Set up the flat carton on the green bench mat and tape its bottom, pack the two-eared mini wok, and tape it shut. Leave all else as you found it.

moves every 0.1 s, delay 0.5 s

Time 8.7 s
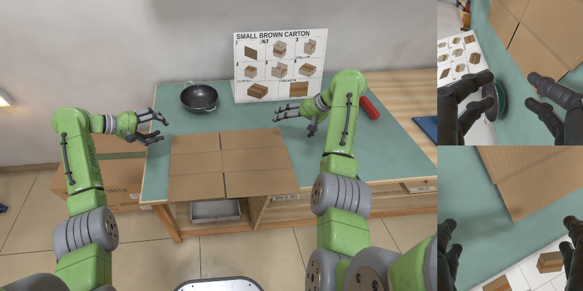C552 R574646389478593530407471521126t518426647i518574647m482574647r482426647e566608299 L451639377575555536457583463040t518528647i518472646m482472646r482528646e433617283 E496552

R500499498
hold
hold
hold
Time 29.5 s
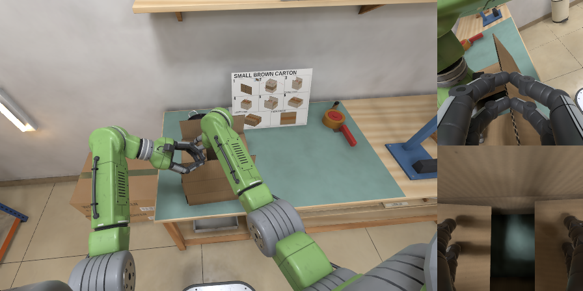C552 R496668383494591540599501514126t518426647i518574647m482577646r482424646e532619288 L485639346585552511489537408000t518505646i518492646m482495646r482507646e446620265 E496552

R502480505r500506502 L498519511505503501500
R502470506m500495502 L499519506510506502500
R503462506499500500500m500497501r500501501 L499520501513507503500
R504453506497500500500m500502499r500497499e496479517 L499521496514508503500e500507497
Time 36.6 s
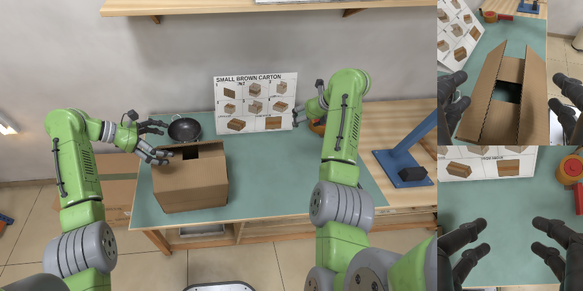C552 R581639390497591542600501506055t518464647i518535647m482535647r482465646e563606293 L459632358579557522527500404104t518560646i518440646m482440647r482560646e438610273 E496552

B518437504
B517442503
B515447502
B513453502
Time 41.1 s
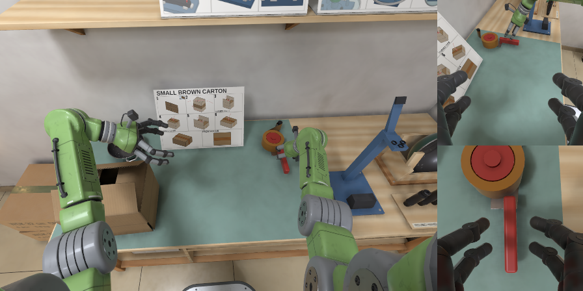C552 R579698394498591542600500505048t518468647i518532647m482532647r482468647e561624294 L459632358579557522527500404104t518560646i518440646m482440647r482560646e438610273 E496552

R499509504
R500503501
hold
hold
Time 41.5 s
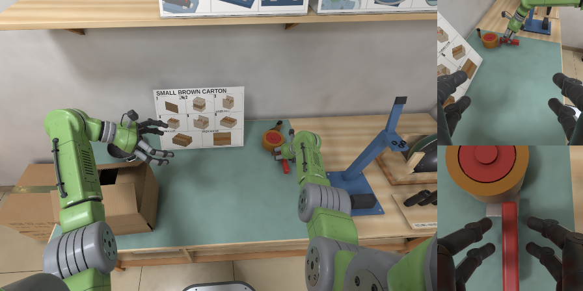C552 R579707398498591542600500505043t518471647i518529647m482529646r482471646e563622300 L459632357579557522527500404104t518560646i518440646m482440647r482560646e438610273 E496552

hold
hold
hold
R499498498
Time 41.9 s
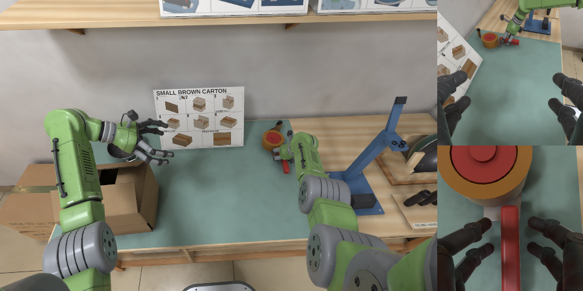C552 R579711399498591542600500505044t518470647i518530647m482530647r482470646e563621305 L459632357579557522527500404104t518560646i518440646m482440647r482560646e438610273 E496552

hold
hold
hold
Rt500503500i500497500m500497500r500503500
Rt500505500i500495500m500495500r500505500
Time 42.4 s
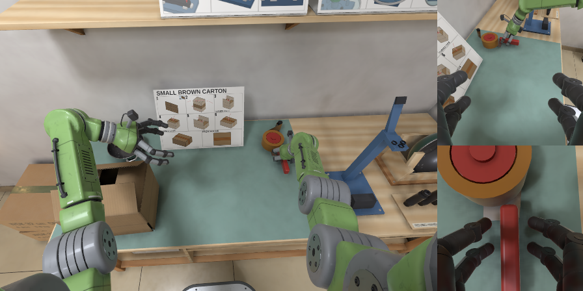C552 R579711399498591542600500505044t518470647i518530647m482530647r482470646e563621305 L459632357579557522527500404104t518560646i518440646m482440647r482560646e438610273 E496552

R500499499t500505500i500495500
Rt500505500i500495500m500495500r500505500
Rt500505500i500495500m500495500r500505500
Rt500505500i500495500m500495500r500505500
Rt500505500i500495500m500495500r500505500
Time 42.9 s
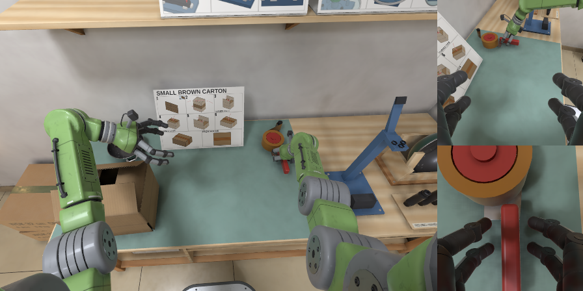C552 R579711399498591542600500505043t518471647i518530647m482530647r482471646e563621304 L459632357579557522527500404104t518560646i518440646m482440647r482560646e438610273 E496552

Rt500505500i500495500m500495500r500505500
Rt500505500i500495500m500495500r500505500
Rt500505500i500495500m500495500r500505500
Rt500501500i500498500m500499500r500501500
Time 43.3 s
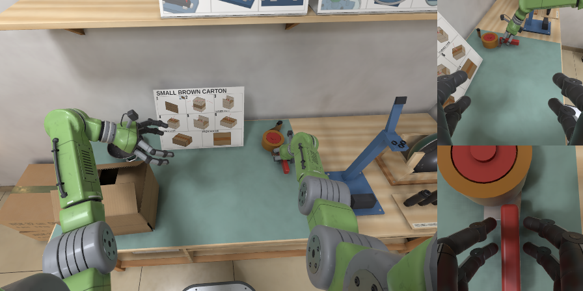C552 R579711399498591542600500505031t518477647i518523647m482524646r482477646e563621304 L459632357579557522527500404104t518560646i518440646m482440647r482560646e438610273 E496552

Rt500514494i500480491m500481492r500519492
Rt500527486i500462478m500463479r500536479
Rt500535477i500452465m500453466r500546466
Rt500534478m500454467r500545467
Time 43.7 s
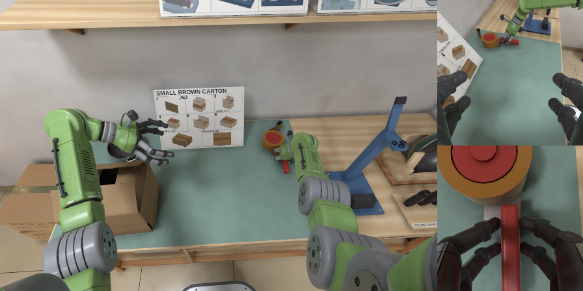C552 R579711399498591542600500505020t518483647i518518647m482518647r482482647e563621304 L459632357579557522527500404104t518560646i518440646m482440647r482560646e438610273 E496552

Ri500454467m500455468r500544469
Rt500533479
hold
hold
hold
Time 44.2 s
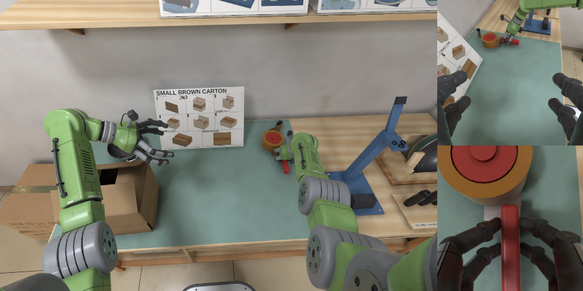C552 R579711399498591542600500505015t518485646i518516646m482516646r482485645e563621304 L459632357579557522527500404104t518560646i518440646m482440647r482560646e438610273 E496552

hold
R500497499
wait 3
R500482492
R501466486
R501456483501498499500 L501499499
R501453486503495496500e494505474 L503499499
R502450490505490491500e493506477 L507500503500499500500
R502448496507486487500e493504480 L511501506
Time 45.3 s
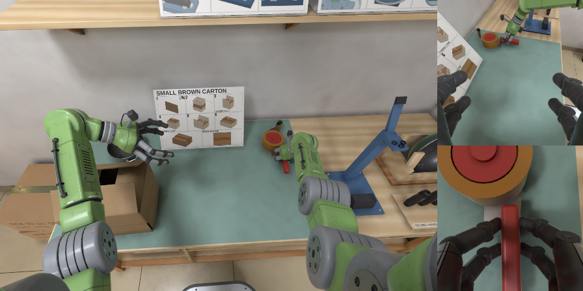C552 R579711399498591542600500506015t518485646i518516646m482516646r482485645e563621304 L459632357579557522527500404104t518560646i518440646m482440647r482560646e438610273 E496552

R503446500508481483500e494502483 L515501509500498500500
R504446503509477480500e495501485 L517501509501498500500
R505445504510475478500e496501486 L518501510501497500500
R505445504511475477500e497500487 L518500509
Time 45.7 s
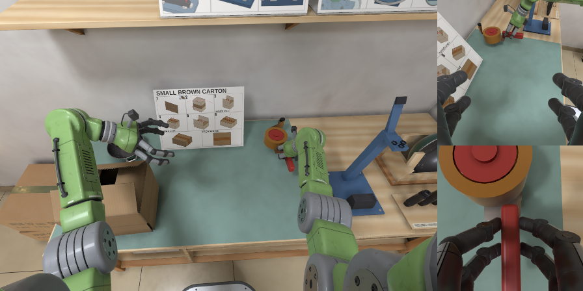C552 R579696393499591542600497509015t518485646i518516646m482516645r482485645e561623293 L459632358579557522527500404104t518560646i518440646m482440647r482560646e438610273 E496552

R505448503511475477500 L517500509500498500500
R505453503511475478500 L516500508500498500500
R505458504511475478500 L514502508500498500500
R506461504511476478500 L513501507501498500500
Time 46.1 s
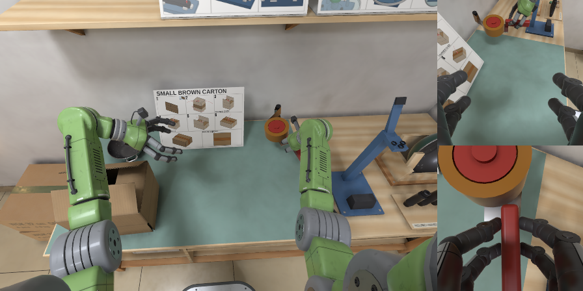C552 R581676393508585552591473532015t518485646i518516646m482516645r482485645e558625285 L465633361579557524529499404104t518560646i518440646m482440647r482560646e440612274 E496552

R506465503510476478500 L512500507501498500500
R506466503510476478500 L512500506
R506466503510475478500 L512500505500498500500
R506466503510475478500 L512500505
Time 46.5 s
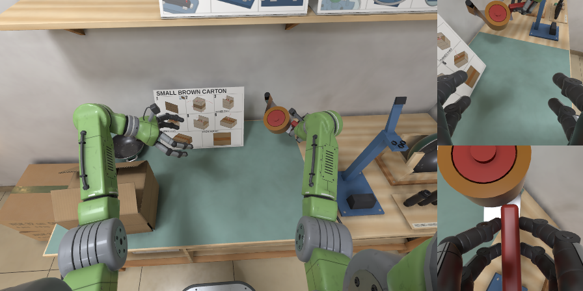C552 R583655395513574567560441554015t518485646i518516646m482516645r482485645e557625280 L472634366578557526532499405104t518560646i518440646m482440647r482560646e442613276 E496552

R506466503510475479500 L511500506501498500500
R506466504510475478500 L511500506
R507466504510475478500 L511501506500499500500
R507465504510476478500 L511500506500498500500
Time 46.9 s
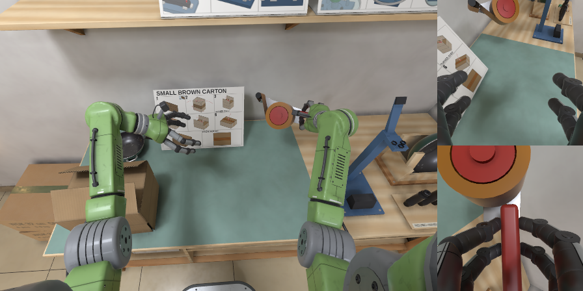C552 R586640398509560579517420558015t518485646i518516646m482516645r482485645e558626278 L478634369577557528534500406104t518560646i518440646m482440647r482560646e443613277 E496552

R507465503510476479500 L512500506
R506466503510475478500 L512500506
R506465504510475478500 L511500506500499500500
R506465504510475478500 L511500505500498500500
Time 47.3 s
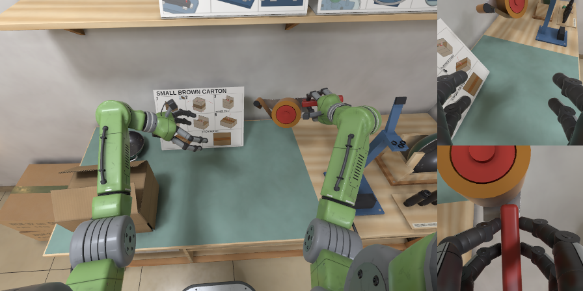C552 R588626400496548588471416545015t518485646i518516646m482516645r482485645e562626279 L483635372577557529536500407104t518560646i518440646m482440647r482560646e445614279 E496552

R506464504510475478500 L511500506
R506467504509477479500 L510501505501498500500
R503477502506485487500 L506500503
hold
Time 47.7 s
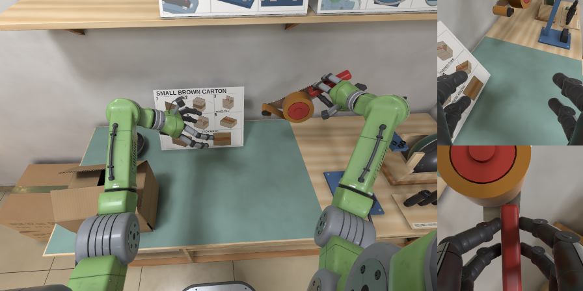C552 R590613402479540589434427517015t518485646i518516646m482516645r482485645e570622285 L488635375576557530537500407104t518560646i518440646m482440647r482560646e447614280 E496552

hold
hold
hold
hold
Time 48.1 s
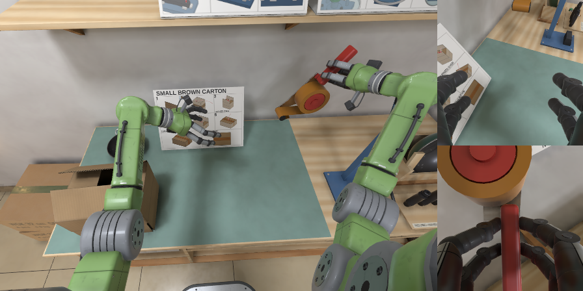C552 R592599404461538584414452481015t518485646i518516646m482516645r482485645e580612295 L493636378575557532539500408104t518560646i518440646m482440647r482560646e448614282 E496552

R499499499 L499499498
L498498498
R498499498 L498498498
hold
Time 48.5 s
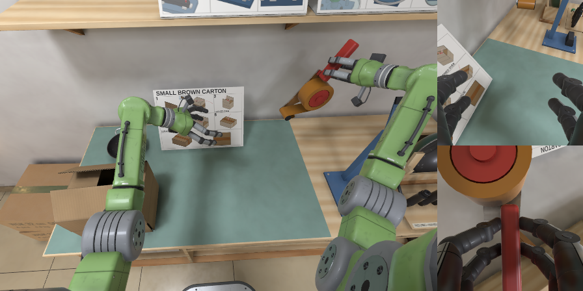C552 R593597405458538582413456476015t518485646i518516646m482516645r482485645e581610296 L493636379575557533540500408104t518560646i518440646m482440647r482560646e448614282 E496552

hold
hold
B499502500
B498506499
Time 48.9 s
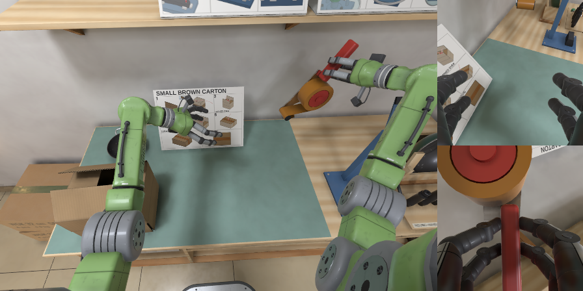C552 R593598405458538582413456476015t518485646i518516646m482516645r482485645e581610296 L493636379575557533540500408104t518560646i518440646m482440647r482560646e448614282 E496552

B496513497
B493521496
B491529495
B489536494
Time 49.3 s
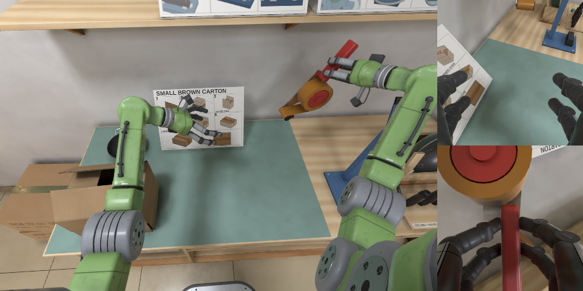C552 R593598405458538582413456476015t518485646i518516646m482516645r482485645e581610296 L493635379575557533540500408104t518560646i518440646m482440647r482560646e448614282 E496552

B487543493
B484549492
B483554491
B482558490
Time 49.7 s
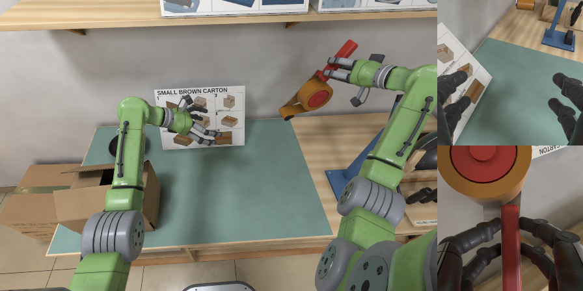C552 R592598404458538582414456476015t518485646i518516646m482516645r482485645e579610295 L492636378575558533540500408104t518560646i518440646m482440647r482560646e446614281 E496552

B480563489
B479566489
B478569488
B478571488
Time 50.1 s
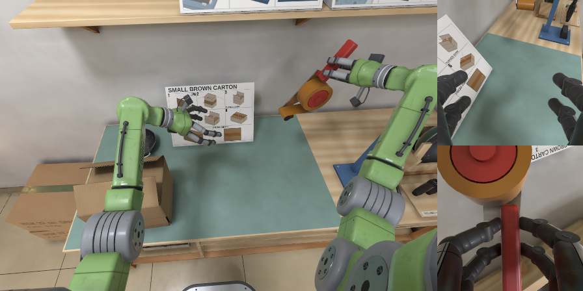C552 R592598405458538582413456476015t518485646i518516646m482516645r482485645e580610295 L492635378575557533540500408104t518560646i518440646m482440647r482560646e448614281 E496552

Ri500454466r500543471 B477573488
B478572488
B478572488
B478570488
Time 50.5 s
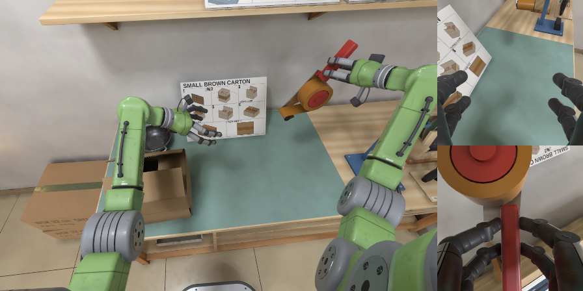C552 R592598405458538582414456476015t518485646i518516646m482516645r482485645e580610296 L493636378575557533540500408104t518560646i518440646m482440647r482560646e448614281 E496552

B478569488
B479566488
B481562489
B482557491
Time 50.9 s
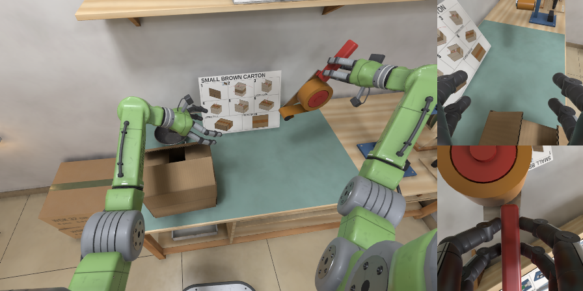C552 R592598405458538582413456476015t518485646i518516646m482516645r482485645e581610296 L493635379575557533540500408104t518560646i518440646m482440647r482560646e448614282 E496552

B484552492
B485546492
B487540493
B489534494
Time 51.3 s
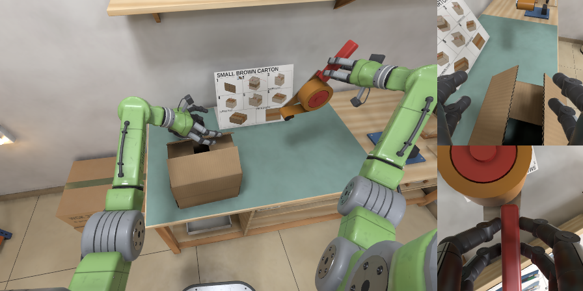C552 R593598405458538582413456476015t518485646i518516646m482516645r482485645e581610296 L493635379575557533540500408104t518560646i518440646m482440647r482560646e449614282 E496552

B492527495
B494519496
B496512498
hold
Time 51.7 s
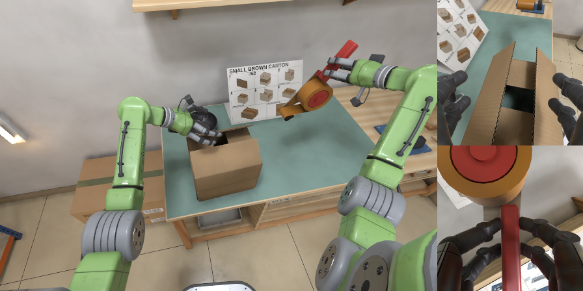C552 R593597405458538582413456476015t518485646i518516646m482516645r482485645e582610296 L493635379575557533540500408104t518560646i518440646m482440647r482560646e449614282 E496552

hold
hold
hold
hold
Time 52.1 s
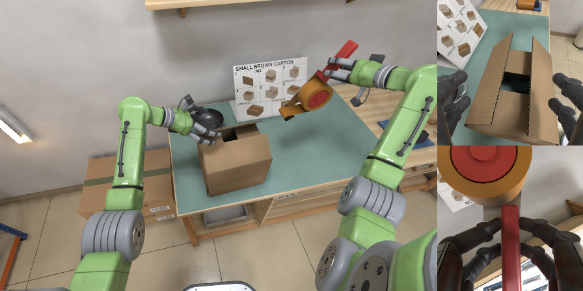C552 R593597405458538583413456476015t518485646i518516646m482516645r482485645e582610297 L493635379575557533540500408104t518560646i518440646m482440647r482560646e450614282 E496552

hold
hold
hold
hold
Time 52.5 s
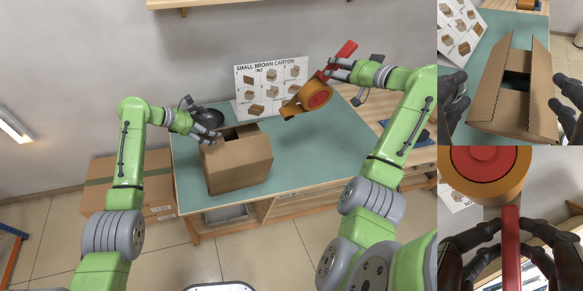C552 R593598405458538582413456476015t518485646i518516646m482516645r482485645e581610296 L493636379575557533540500408104t518560646i518440646m482440647r482560646e448614282 E496552

hold
R500501498500500501500 L500500499i500501500r500498500
R505514498499500506500 L504507499t500494500i500507500m500506500r500493500
R512529498497500511500 L508515499t500489500i500512500m500511500r500488500
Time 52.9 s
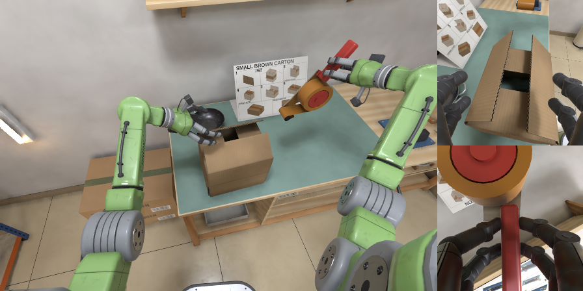C552 R593598405458538582413456476015t518485646i518516646m482516645r482485645e581610296 L493635379575557533540500408104t518560646i518440646m482440647r482560646e449614282 E496552

R517539498496500513500 L511520499t500489500i500511500m500511500r500494500
R517539499496500513500 L512520500i500505500m500505500r500494500
R514539499497500512500 L511519500500500500500t500503500i500502500
R510537498497500511500 L509520499t500497501i500516500m500515500r500482500
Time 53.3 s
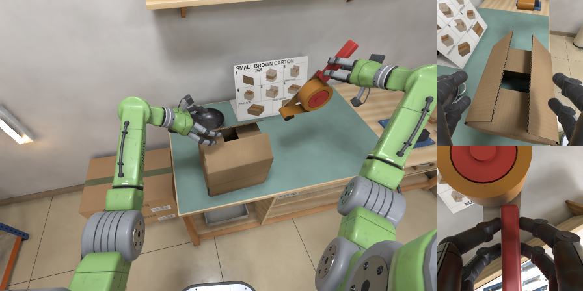C552 R593598405458538582414456476015t518485646i518516646m482516645r482485645e581610296 L493636379575557533540500408104t518560646i518440646m482440647r482560646e448614282 E496552

R504535497498500508500 L505520499t500503500i500501500m500502500r500499500
R499532498499501504500 L502520499t500499500i500502500m500502500r500498500
R497533497499501503500 L501521498t500499500i500493500m500495500r500508500
R496533498499500503500 L501522498t500498500m500496500r500506500
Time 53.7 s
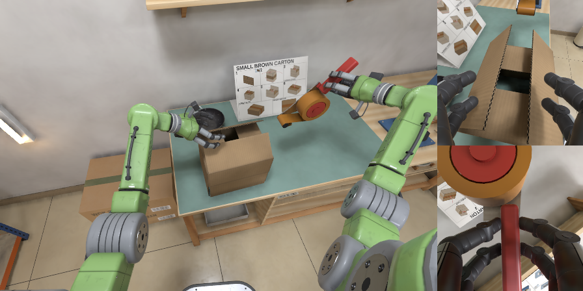C552 R599613405452534581422441479015t518485646i518516646m482516646r482485645e584613295 L498643379575557533540500408082t518549646i518451646m482450647r482551646e450616281 E496552

R495532497499500503500 L500521499r500505500
R493528497 L500520499m500498500
R490525496499500502500 L500519498
R487522496 L500519497r500501501
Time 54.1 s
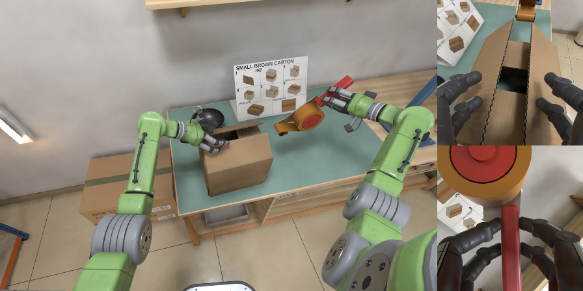C552 R601628405448531580430432480015t518485646i518516646m482516646r482485645e586616294 L500651380575557533540500408078t518550647i518456647m482455647r482544646e451619282 E496552

R485518495499500505500 L499517498r500501501
R484513495498500508500 L499515498
R484506496496500514500
R485501496495500516500
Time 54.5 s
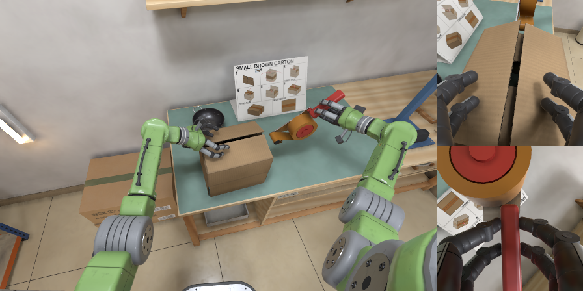C552 R600642404447530579432429481015t518485646i518516646m482516646r482485645e585619294 L501658380575557533540501408080t518548647i518452647m482451647r482550646e451621282 E496552

R488500497496500513500m500454467r500541473
Ri500457467m500452466r500538475 L500511497
hold
Rm500450465r500536477
